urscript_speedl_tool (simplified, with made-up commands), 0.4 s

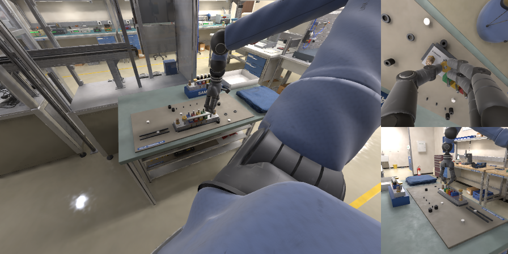R 132 479 655, 0 100 0, -53 0 -85, 9, tips 0 -16 175, 15 15 177, -15 16 177. Base. Head -48 44. Camera 585, 0 70 72, 100 0 0

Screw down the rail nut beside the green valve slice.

speedl(in_tool([0.006, 0.003, 0.001, -0.01, 0.00, 1.81]), a=5)
rq_move(243)
set_thumb([0.000, 0.000, 0.000])
set_index([0.000, 0.000, 0.000])
set_middle([0.000, 0.000, 0.000])
set_base([0.000, 0.000, 0.000])
set_head([0.00, 0.00])
